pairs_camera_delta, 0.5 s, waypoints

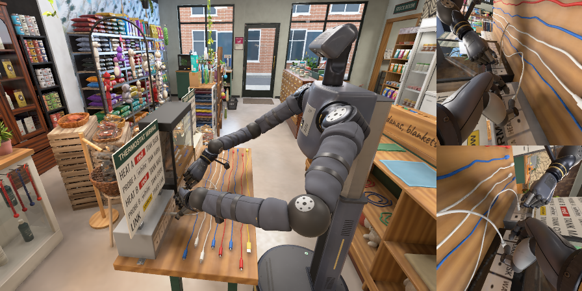R -145 184 1008, -68 64 37, -11 41 -91, 7, tips 20 31 106, 18 62 108, 7 45 63, -10 43 56, -22 41 52. L -160 257 847, -67 63 38, -13 41 -90, 7, tips 22 -32 106, 18 -63 108, 6 -45 63, -10 -42 56, -22 -41 51. Base. Camera 1526, 0 -91 -41

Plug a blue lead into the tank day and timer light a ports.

R: position x=+53 y=-46 z=+56 rotation rx=-1.3 ry=+15.3 rz=+2.1 grip=+1 thumb thumb_x=-2 thumb_y=-1 thumb_z=+0 index index_x=+0 index_y=+1 index_z=+0 middle middle_x=+0 middle_y=-1 middle_z=+10 ring ring_x=+0 ring_y=-2 ring_z=+7 little little_x=+1 little_y=-2 little_z=+6 | L: position x=+42 y=-4 z=-32 rotation rx=+0.1 ry=-11.8 rz=-10.2 grip=-1 thumb thumb_x=-4 thumb_y=+1 thumb_z=+1 index index_x=-1 index_y=+0 index_z=+0 middle middle_x=+0 middle_y=+1 middle_z=+11 ring ring_x=+0 ring_y=+2 ring_z=+9 little little_x=+0 little_y=+1 little_z=+6
